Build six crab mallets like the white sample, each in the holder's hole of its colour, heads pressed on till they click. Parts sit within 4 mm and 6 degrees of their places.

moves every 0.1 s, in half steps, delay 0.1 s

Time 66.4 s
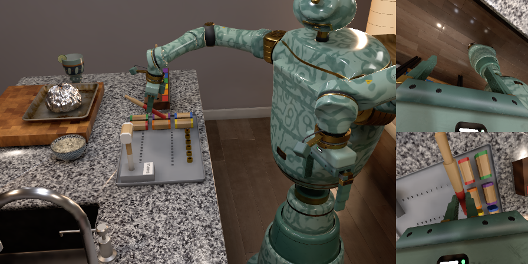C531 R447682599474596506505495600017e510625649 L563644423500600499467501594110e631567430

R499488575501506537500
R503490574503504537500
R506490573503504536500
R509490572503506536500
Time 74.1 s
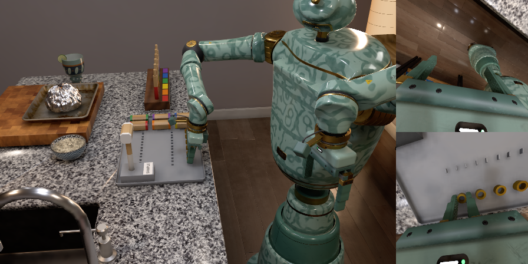C531 R486707547481598499495500600020e492632616 L563644423500600499467501594110e631568431

R489428500
R481416499
R475410499
R470410499
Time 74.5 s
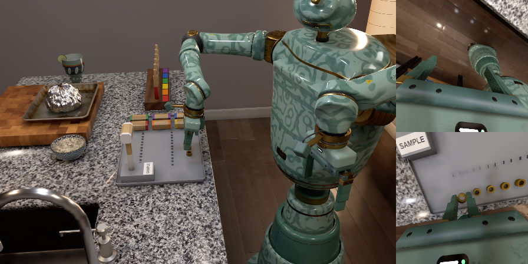C531 R484693546481598499495500600020e492623617 L563644423500600499467501594110e631568431

R468410498
R471414497
R475428497
R481446499
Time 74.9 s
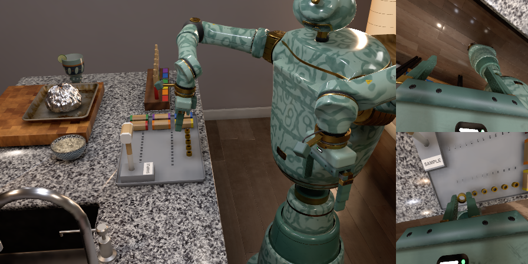C531 R477672546481598499495500600020e493612618 L563644423500600499467501594110e631568431

R489470500
R496488500
hold
hold
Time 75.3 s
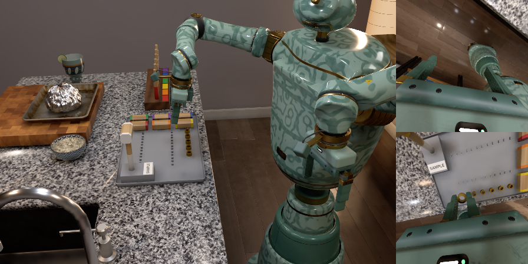C531 R475666546481598499495500600020e493608618 L563644423500600499467501594110e631568431

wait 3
R502502501
hold
R500500500
hold
hold
B499498500
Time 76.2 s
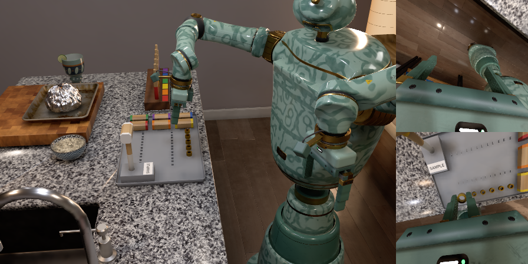C531 R475667546481598499495500600020e493608618 L563644423500600499467501594110e631568431

B497493500
B494486500
B491479500
B488472500
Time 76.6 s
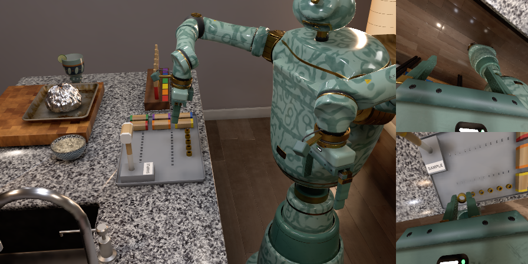C531 R475667548481598499495500600020e493608621 L563644426500600500467500594110e632568434

B486466500
B484461500
B483458500
B482456500
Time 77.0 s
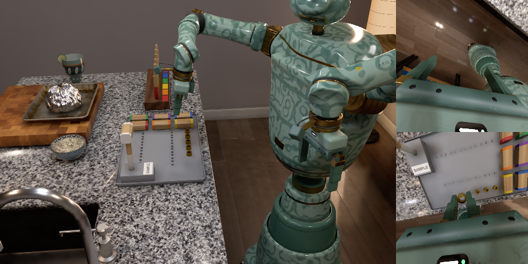C531 R476667564481598499495500600020e494608636 L564644441500600500467501594110e632568449

B482455500
B482456500
B482458500
B484460500
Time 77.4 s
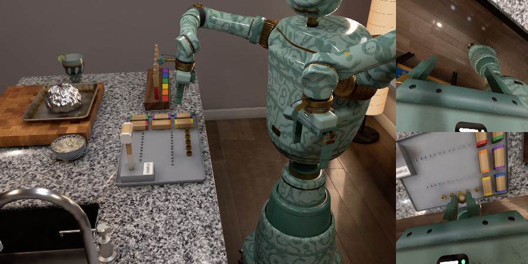C531 R477667585481598499495500600020e495608657 L565643463500600499467501594110e633568470

B486465500
B488471500
B490477500
B493483500
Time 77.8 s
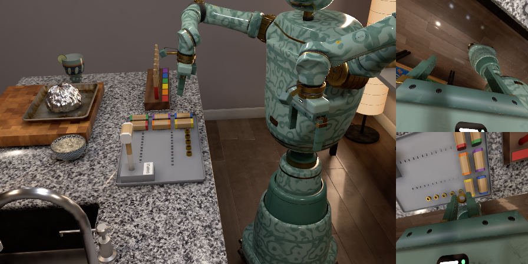C531 R477667601481598499495500600020e496608674 L566643478500600499467501594110e634567486

B496491500
hold
hold
hold
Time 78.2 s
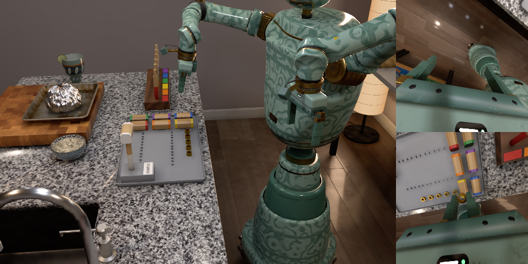C531 R478667607481598499495500600020e496608679 L566643485500600499467501594110e635567492

hold
hold
hold
hold
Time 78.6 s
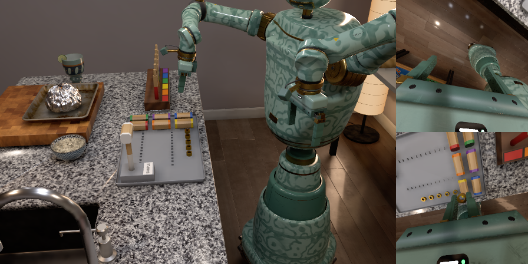C531 R478667607481598499495500600020e496608679 L566643484500600499467501594110e635568491

R490494526500502500500
R479488559500504500500
R473486582500506500500
R470486594500506500500
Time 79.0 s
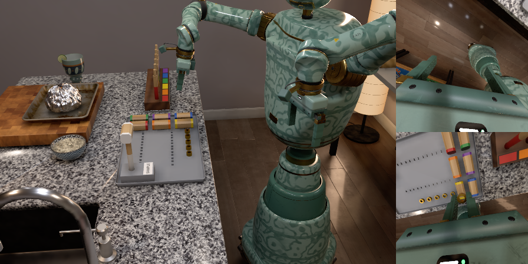C531 R476666612481598499496500600020e498609684 L566644484500600500467501594110e635568491

R471486598502506501500
R472484601502506501500
R474486599502506501500
R474488601502506501500
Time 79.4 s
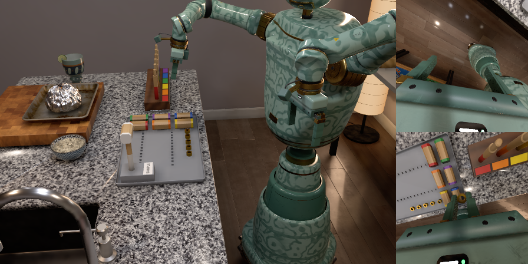C531 R469663633480598500500500600020e506610700 L566644484500600500467501594110e635568491

R474488601500506500500
R476488600500506500500
R476488600502506501500
R476490600502506501500
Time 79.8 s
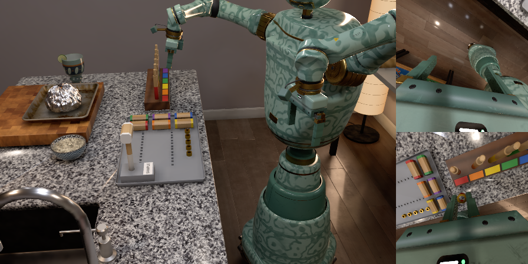C531 R464660653480598500504501600020e517614713 L566644484500600500467501594110e635568491

R478490601502508501500
R478490601502508501500
R478490601502506501500
R478490601500506500500
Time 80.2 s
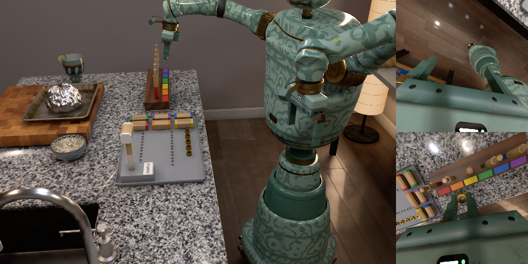C531 R459658677480598502510500600020e525616720 L566644484500600499467501594110e635568491

R478490601500506500500
R480490602502506501500
R480490602501506503500
R480490602501508503500
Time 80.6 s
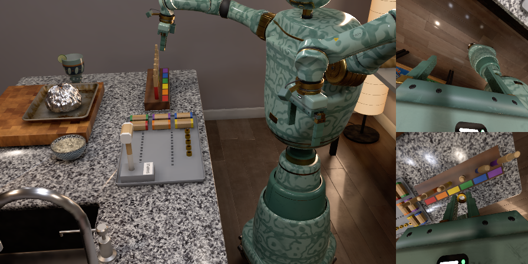C531 R454656699480598502514500599020e530618724 L566644484500600499467501594110e635568491

R480492602502508501500
R480492597502506501500
R483492583502504501500
R487494566502504501500
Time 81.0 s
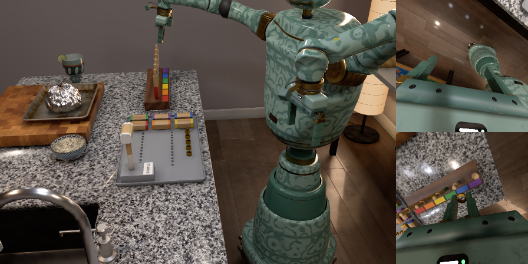C531 R450655721480598503519501598020e531618724 L566644484500600499467501594110e635568491

R494496536
R498498512
R498498499
hold
